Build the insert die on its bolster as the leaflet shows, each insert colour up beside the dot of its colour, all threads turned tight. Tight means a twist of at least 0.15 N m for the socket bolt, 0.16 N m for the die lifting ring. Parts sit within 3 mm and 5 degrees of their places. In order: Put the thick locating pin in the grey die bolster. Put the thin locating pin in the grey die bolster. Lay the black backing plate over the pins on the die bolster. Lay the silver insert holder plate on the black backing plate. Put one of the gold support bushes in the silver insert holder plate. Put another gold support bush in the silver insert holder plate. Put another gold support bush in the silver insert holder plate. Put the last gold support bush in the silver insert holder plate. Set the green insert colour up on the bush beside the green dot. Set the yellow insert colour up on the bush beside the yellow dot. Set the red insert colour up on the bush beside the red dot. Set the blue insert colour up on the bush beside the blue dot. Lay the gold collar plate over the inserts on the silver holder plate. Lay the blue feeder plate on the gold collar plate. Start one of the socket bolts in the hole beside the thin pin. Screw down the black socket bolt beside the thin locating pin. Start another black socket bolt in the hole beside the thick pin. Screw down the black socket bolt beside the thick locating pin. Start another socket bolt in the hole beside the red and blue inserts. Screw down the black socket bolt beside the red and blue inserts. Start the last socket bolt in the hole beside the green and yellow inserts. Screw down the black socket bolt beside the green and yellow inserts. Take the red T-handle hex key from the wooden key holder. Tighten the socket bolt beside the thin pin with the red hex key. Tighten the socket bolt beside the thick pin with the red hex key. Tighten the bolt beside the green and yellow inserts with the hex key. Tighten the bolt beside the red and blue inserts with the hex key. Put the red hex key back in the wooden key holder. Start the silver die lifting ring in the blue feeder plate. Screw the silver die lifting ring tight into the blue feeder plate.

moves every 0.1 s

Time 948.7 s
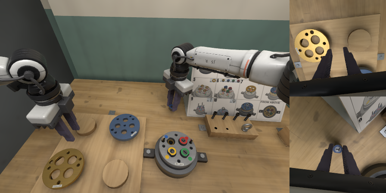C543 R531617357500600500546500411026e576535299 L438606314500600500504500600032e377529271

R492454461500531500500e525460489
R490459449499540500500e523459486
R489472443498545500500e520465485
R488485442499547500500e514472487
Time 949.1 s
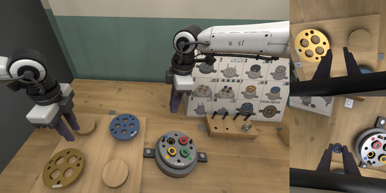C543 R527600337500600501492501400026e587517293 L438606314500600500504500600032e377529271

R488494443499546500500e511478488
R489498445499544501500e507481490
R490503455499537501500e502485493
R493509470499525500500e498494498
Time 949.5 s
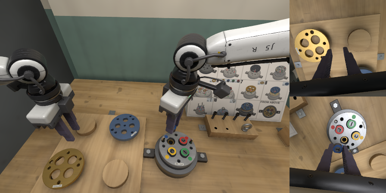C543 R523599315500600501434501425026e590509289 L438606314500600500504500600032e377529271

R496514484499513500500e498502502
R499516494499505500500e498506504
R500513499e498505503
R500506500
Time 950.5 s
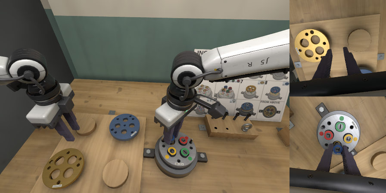C543 R522605310500600500426500433026e589510290 L438606314500600500504500600032e377528271

R502501500
R502503500
R501506500
R501508500
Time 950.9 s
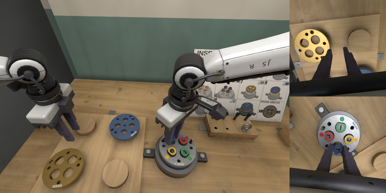C543 R523607310500600500425500434026e590511290 L438606314500600500504500600032e377528271

R501508500
R499506500
R499503500
hold
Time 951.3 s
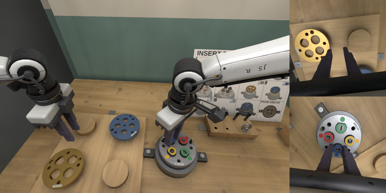C543 R523609311500600500425500434026e589512291 L438606314500600500504500600032e377529271

R500502500
hold
R500502500500500500510
R500501500500500500506
R500500500
hold
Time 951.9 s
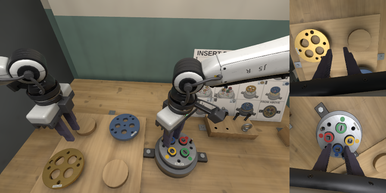C543 R523609310500600500425500434036e589512290 L438606314500600500504500600032e377528271

hold
hold
hold
hold
R500491500 L499502494500500500540
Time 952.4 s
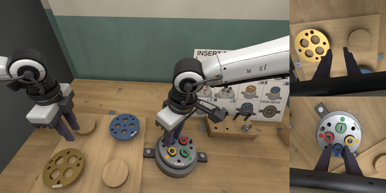C543 R523609310500600500425500434032e589512290 L438606314500600500504500600032e377528271

R500482500500500500496 L498505487500501500540
R502475500500499500500 L495509476500501500540
R506474501500495500500 L492513466500501500540
R518482505500485500500 L491515461500501500540
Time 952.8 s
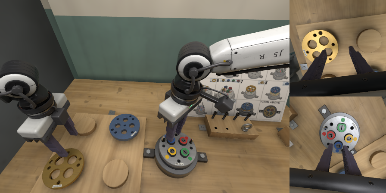C543 R524599311500600500427500431028e592508287 L436609304500600500505500600073e373531265

R532494508500473500500 L492514463500501500540
R547500511500462500500 L495510473500501500535
R556501513500454499500e544527479 L497506483499501500500
R559500513500451499500e542533477 L498503492
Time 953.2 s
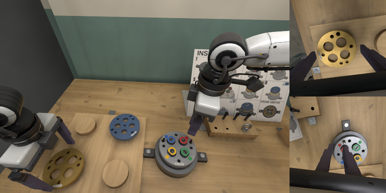C543 R543597315499600500473500404028e608515280 L433614292500600501507499600128e368534256

R559500514500451499500 L499502498
R558500514500452499500
R557500513500452499500
R557501513500452499500
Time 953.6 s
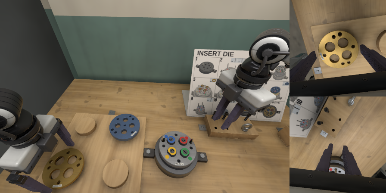C543 R568597321499600500543500410028e622524269 L433614291500600500507500600128e368534255

R557501513500451499500
R556500513500452499500e512504482
R554502513500454499500e509502485
R550505512500457499500
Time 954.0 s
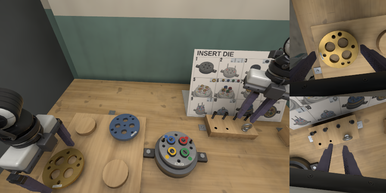C543 R593598327499600500592501460028e628527261 L433614291500600500507500600128e368534256

R537509509500468499500
R523512506501480499500
R510509503501490499500
hold
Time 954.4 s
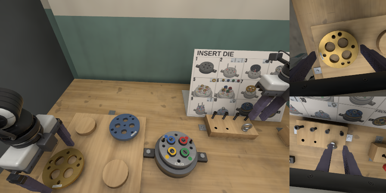C543 R604602330500600500600500493028e629529259 L433614291500600500507500600128e368534256

hold
R499500500500500500500
hold
hold
L501505500
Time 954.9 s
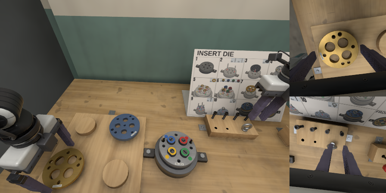C543 R604602330500600500600500493028e629529259 L433614291500600500507500600128e368534256

L503509501
L502511501
L501511501500500500460
L500507500500500500460
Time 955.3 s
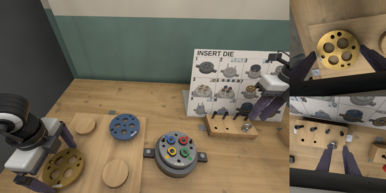C543 R604602330500600500600500493028e629529259 L434619292500600500507500600128e369536257

L500503500501500500460
L500501500501500500460
L500501500500500500490
L500501500500500500490
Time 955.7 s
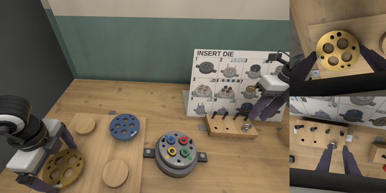C543 R604602330500600500600500493028e629529259 L434619292500600499507501600124e369536258

L500501500501500500490
hold
hold
hold
L500493500
